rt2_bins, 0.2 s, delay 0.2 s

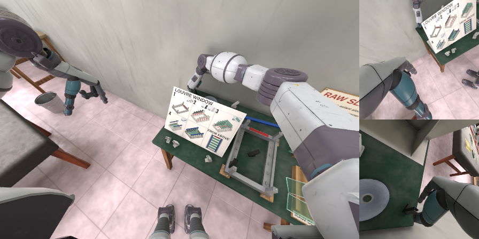R 880 -120 90, 50 -15 -85, -47 77 -42, 19, tips 21 31 153, 23 85 155, 9 54 93. L 445 371 365, -37 20 -91, -80 43 42, 85, tips 22 14 152, 22 -130 153, 9 -54 93. Base. Head 0 54. Camera 114 0 728, 58 0 -81, 0 -100 0

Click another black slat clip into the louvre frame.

0 135 125 114 128 128 128 215 128 128 128 128 128 128 128 128 128 128 128 128 128 128 128 72 128 128 128 128 128 128 128 128 128 128 128 128 128 128
